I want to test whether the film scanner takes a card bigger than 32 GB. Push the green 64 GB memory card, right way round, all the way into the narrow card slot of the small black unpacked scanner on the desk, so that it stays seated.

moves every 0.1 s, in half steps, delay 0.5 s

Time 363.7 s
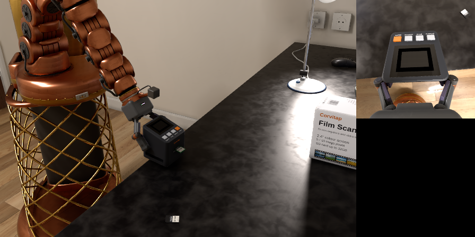C528 R483637477548581467443500418086e428532507

R511488505504468517500
R509488506502468517500
R511490505502468519500
R513492507501470521500
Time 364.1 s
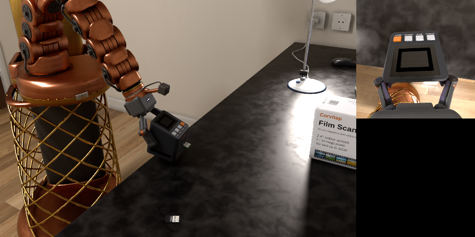C528 R486635478544588483464500407086e429528505

R517492506499470520500
R515494506497470522500
R516494504497470522500
R517496508496470524500
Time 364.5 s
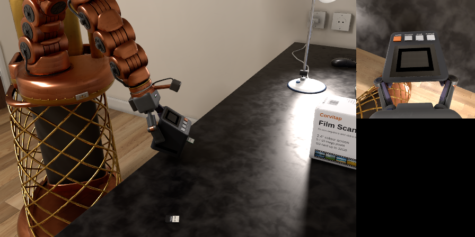C528 R488632479535594496488500401086e433527503

R517494506495472521500
R515494508493472521500
R516494504491470520500
R515496506490470522500
